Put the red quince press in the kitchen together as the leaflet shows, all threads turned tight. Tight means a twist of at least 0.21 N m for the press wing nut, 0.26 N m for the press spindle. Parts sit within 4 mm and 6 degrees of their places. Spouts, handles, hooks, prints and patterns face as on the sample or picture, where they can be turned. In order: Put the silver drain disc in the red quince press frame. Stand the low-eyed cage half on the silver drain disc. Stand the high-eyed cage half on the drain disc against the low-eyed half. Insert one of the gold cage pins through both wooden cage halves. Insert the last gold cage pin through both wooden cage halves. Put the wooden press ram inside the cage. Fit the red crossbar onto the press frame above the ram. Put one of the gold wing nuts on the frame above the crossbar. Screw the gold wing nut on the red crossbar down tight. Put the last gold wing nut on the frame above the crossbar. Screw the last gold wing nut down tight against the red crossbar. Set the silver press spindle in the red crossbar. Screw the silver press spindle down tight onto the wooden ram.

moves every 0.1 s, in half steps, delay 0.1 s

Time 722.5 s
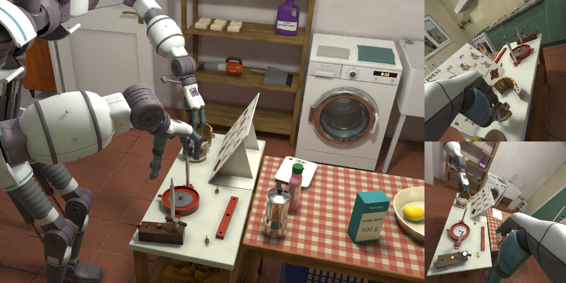C532 R478669494500600500568500573119t521486652i530630654m506630654e361620425 L483730657502600497446503584003t522453653i530430654m506429654e409617755

L488396434500498500500
L485410413498494500500e520484492
L481422400498492498500
L479436391498492498500
L478444387498492498500
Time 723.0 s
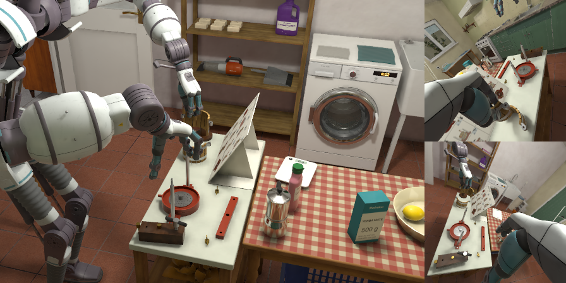C532 R478669494500600500568500573119t521486652i530630654m506630654e361621425 L479707634503600497442504581003t522453653i530430654m506429654e415615753

L479450385498492498500e576510455
L479450383499492496500e582512446
L477450382497492495500e586510437
L477450382497492497500e588510425
L477454382498492498500e593512414
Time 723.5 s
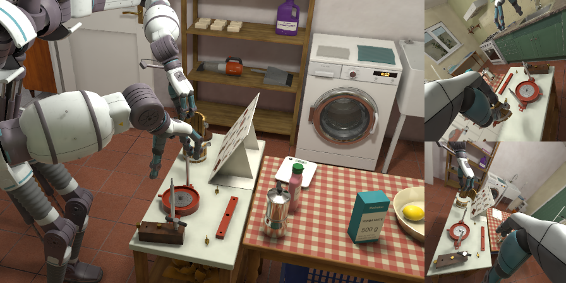C532 R478670494499600500568500573119t521486652i530630654m506630654e361621425 L473694604506600496436507576003t522453653i530430654m506429654e437618737

L477458382498492498500e593512404
L476478388498494498500e588520399
L480500395e576528400
L484530415t502478492m501509496e556540412
L488558434498500498500e536550428
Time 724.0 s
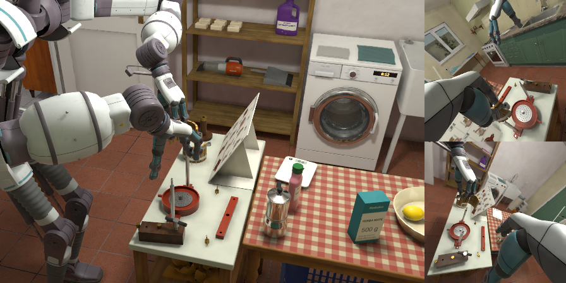C532 R478669493500600500568500573119t521486652i530630654m506630654e361621425 L469691575507600496433508574003t522453653i530430654m506429654e458623711

L489592459e515568450
L495610476e499574469
L498620491e487576483
L498620500e483574492
L499602504e482562496
